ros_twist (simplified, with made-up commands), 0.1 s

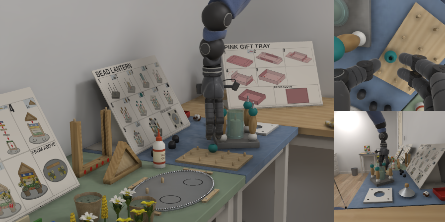R 603 -496 77, -1 0 -100, -4 100 0, 30, tips 0 -27 176, 15 26 178, -15 26 178. Base. Camera 729 1198 538, 1 -97 -23, -100 -1 -2

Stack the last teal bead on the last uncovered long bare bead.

twist: {linear: {x: -0.012, y: 0.007, z: -0.083}, angular: {x: 0.00, y: 0.00, z: 0.00}}
gripper: {position: 0.030}
thumb: {thumb_x: 0.000, thumb_y: 0.000, thumb_z: 0.000}
index: {index_x: 0.000, index_y: 0.000, index_z: 0.000}
middle: {middle_x: 0.000, middle_y: 0.000, middle_z: 0.000}
cmd_vel: {linear: {x: 0.000, y: 0.000}, angular: {z: 0.00}}
